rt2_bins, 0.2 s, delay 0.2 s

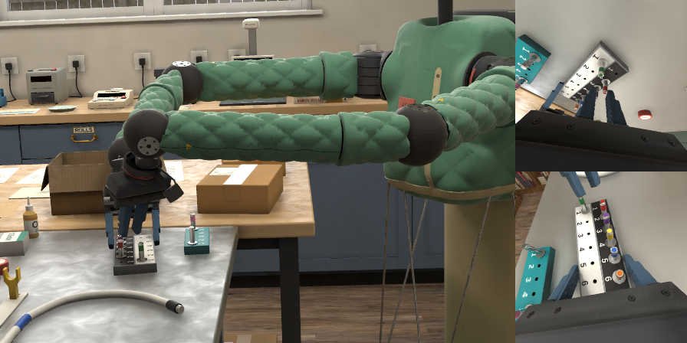R 998 1 20, 33 62 -71, 88 -47 0, 80. L 1058 105 79, 2 -43 -91, 100 3 0, 18. Camera 1785 1500 511, -58 -79 -21, -80 60 -4

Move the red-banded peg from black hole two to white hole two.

0 128 128 128 128 128 128 93 129 126 112 128 128 128 212
